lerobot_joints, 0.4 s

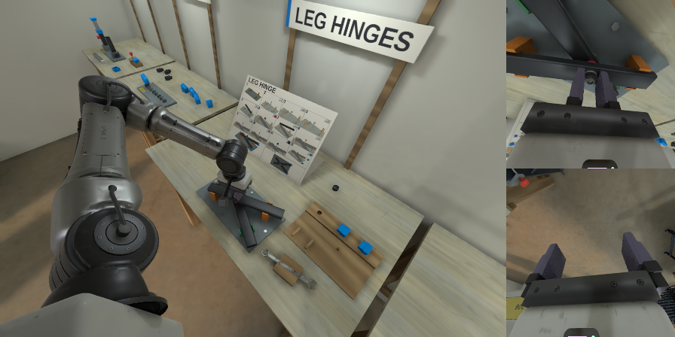R joints -34 95 48 141 103 -96 55, 300 -359 258, 0 0 -100, 0 -100 0, 94. L joints 49 98 -75 131 76 -67 -101, 283 458 72, 0 0 -100, -68 73 0, 21. Torso joints 261. Base. Head 68 49. Camera 189 72 648, 25 61 -75, 93 -37 0
{"right_j1.pos": -34.4, "right_j2.pos": 94.7, "right_j3.pos": 48.2, "right_j4.pos": 140.9, "right_j5.pos": 103.2, "right_j6.pos": -95.5, "right_j7.pos": 54.7, "right_grip.pos": 100, "left_j1.pos": 48.6, "left_j2.pos": 98.2, "left_j3.pos": -75.3, "left_j4.pos": 131.0, "left_j5.pos": 76.4, "left_j6.pos": -66.8, "left_j7.pos": -100.9, "left_grip.pos": 22, "t1.pos": 261.2, "forward.pos": 0.0, "left.pos": 0.0, "turn_left.pos": 0.0, "pan.pos": 68.0, "tilt.pos": 49.0}

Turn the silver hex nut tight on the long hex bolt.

{"right_j1.pos": -34.5, "right_j2.pos": 94.7, "right_j3.pos": 48.2, "right_j4.pos": 141.0, "right_j5.pos": 103.1, "right_j6.pos": -95.5, "right_j7.pos": 54.7, "right_grip.pos": 100, "left_j1.pos": 49.5, "left_j2.pos": 98.2, "left_j3.pos": -76.2, "left_j4.pos": 130.9, "left_j5.pos": 76.3, "left_j6.pos": -66.6, "left_j7.pos": -46.7, "left_grip.pos": 22, "t1.pos": 261.7, "forward.pos": 0.1, "left.pos": -0.1, "turn_left.pos": 0.0, "pan.pos": 67.9, "tilt.pos": 49.0}
